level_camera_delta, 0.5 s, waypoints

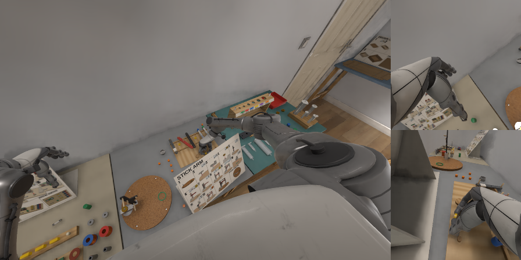R 77 840 436, 9 91 -40, -98 0 -22, 3, tips 17 37 122, 18 65 124, 7 47 75, -11 44 66. L -507 475 187, 0 100 0, 40 0 -91, 104, tips 9 10 133, 25 -112 135, 6 -113 135, -11 -113 131. Base. Head -24 52. Camera 850, 0 79 61, 100 0 0

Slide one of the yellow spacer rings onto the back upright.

R500499507500500500497t500503499i500497499m500501498r500501499 L500500500 B500500500
